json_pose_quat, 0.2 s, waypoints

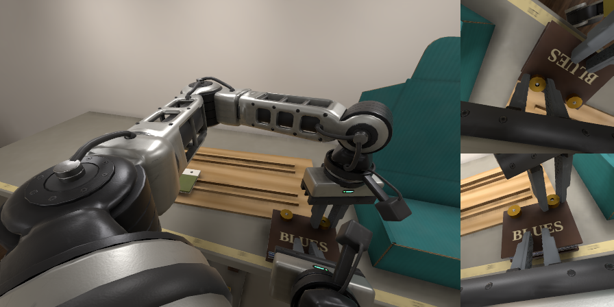R 303 159 57, 63 53 -56, 64 -77 -1, 16. L 379 176 61, 0 0 -100, -85 53 0, 25. Base. Head 57 34. Camera 88 74 389, 45 69 -56, 84 -55 0
{"right": {"position": [0.303, 0.159, 0.057], "rotation": [0.162, -0.831, -0.301, -0.440], "gripper": 0.016}, "left": {"position": [0.379, 0.176, 0.061], "rotation": [0.002, -0.485, 0.875, -0.001], "gripper": 0.025}, "base": [0.000, 0.000, 0.000], "head": [0.994, 0.595]}

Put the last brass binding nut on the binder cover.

{"right": {"position": [0.303, 0.159, 0.052], "rotation": [0.160, -0.834, -0.303, -0.432]}, "left": {"position": [0.379, 0.176, 0.059], "rotation": [0.000, -0.024, 1.000, 0.000], "gripper": 0.021}}
